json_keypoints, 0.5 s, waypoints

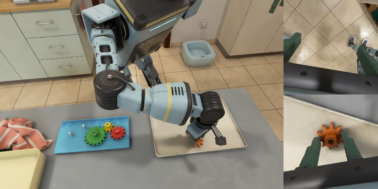R 593 -210 32, 1 1 -100, -9 -100 -1, 42. L 442 562 264, 0 0 -100, 0 -100 0, 110. Base. Camera 711 -571 673, -52 41 -75, 65 76 -3
{"right": {"points": [591.7, -211.4, 151.9, 596.0, -179.4, 32.2, 590.5, -241.1, 31.5]}, "left": {"points": [442.4, 562.2, 384.1, 442.5, 497.2, 264.1, 442.4, 627.2, 264.1]}, "base": [0.0, 0.0, 0.000]}

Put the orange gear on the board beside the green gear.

{"right": {"points": [591.9, -211.9, 149.9, 594.2, -199.3, 30.0, 592.3, -221.2, 29.7]}, "base": [-0.2, -0.4, 0.000]}
